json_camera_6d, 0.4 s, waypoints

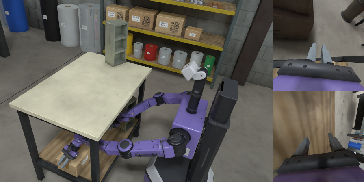R -252 278 1776, -76 37 53, -57 -77 -28, 65. L -482 473 1381, -57 82 -7, -80 -54 28, 20. Camera 1366, 8 -82 -57
{"right": {"position": [-0.252, 0.278, 1.776], "rotation": [-0.306, 0.512, -0.803, -0.569, -0.775, -0.277], "gripper": 0.065}, "left": {"position": [-0.482, 0.473, 1.381], "rotation": [-0.190, -0.212, -0.958, -0.796, -0.538, 0.277], "gripper": 0.020}}

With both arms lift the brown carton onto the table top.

{"right": {"position": [-0.252, 0.278, 1.776], "rotation": [-0.306, 0.512, -0.803, -0.568, -0.775, -0.277], "gripper": 0.065}, "left": {"position": [-0.487, 0.495, 1.407], "rotation": [-0.199, -0.216, -0.956, -0.778, -0.557, 0.289], "gripper": 0.020}}
